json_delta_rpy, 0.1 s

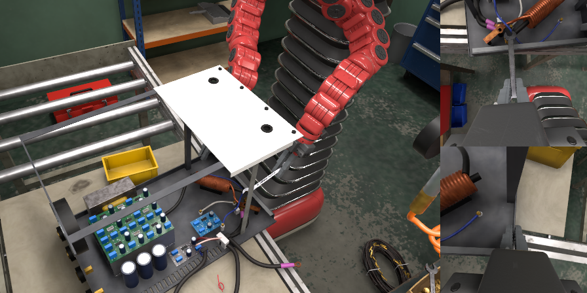R 470 157 40, 42 1 -91, 10 -99 4, 4. L 323 355 93, 39 -4 -92, 9 -99 8, 9. Camera 856 863 916, -37 -59 -72, -87 48 6

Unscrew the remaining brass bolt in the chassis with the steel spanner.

{"right": {"grip": 0.00}, "left": {"position": {"x": -2.4, "y": 3.3, "z": 1.6}, "rotation": {"roll": -0.2, "pitch": -0.2, "yaw": -4.1}, "grip": 0.00}}
